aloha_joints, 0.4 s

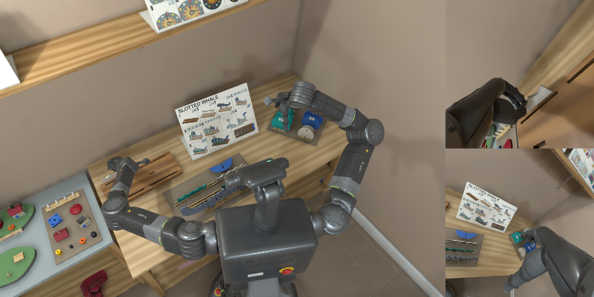R joints 113 38 -59 107 84 -113 64, 410 -155 516, 0 0 -100, 100 0 0, 96, tips 15 -12 123, 21 106 124, 4 106 125, -13 107 122, -28 104 102. L joints 69 59 -88 62 33 -46 54, 574 607 81, 0 40 -92, -90 -40 -17, 1, tips 15 -38 124, 24 -54 126, 6 -54 125, -10 -42 56, -22 -41 51. Torso joints 323. Base. Camera -367 140 1360, 62 -5 -79, -14 -99 -4
[1.209, 1.036, -1.540, 1.086, 0.574, -0.797, 0.934, 0.01, 0.015, -0.038, 0.124, 0.024, -0.054, 0.126, 0.006, -0.054, 0.125, -0.010, -0.042, 0.056, -0.022, -0.041, 0.051, 1.972, 0.669, -1.033, 1.859, 1.464, -1.981, 1.113, 1.00, 0.015, -0.012, 0.123, 0.021, 0.106, 0.124, 0.004, 0.106, 0.125, -0.013, 0.107, 0.122, -0.028, 0.104, 0.102, 0.323, 0.000, 0.000, 0.000]

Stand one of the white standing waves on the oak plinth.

[1.201, 1.031, -1.541, 1.083, 0.557, -0.794, 0.950, 0.00, 0.017, -0.053, 0.119, 0.022, -0.047, 0.123, 0.005, -0.047, 0.122, -0.010, -0.043, 0.056, -0.021, -0.041, 0.051, 1.972, 0.669, -1.034, 1.858, 1.463, -1.981, 1.113, 1.00, 0.015, -0.012, 0.123, 0.021, 0.106, 0.124, 0.004, 0.106, 0.125, -0.013, 0.107, 0.122, -0.028, 0.104, 0.102, 0.323, 0.000, 0.000, 0.000]
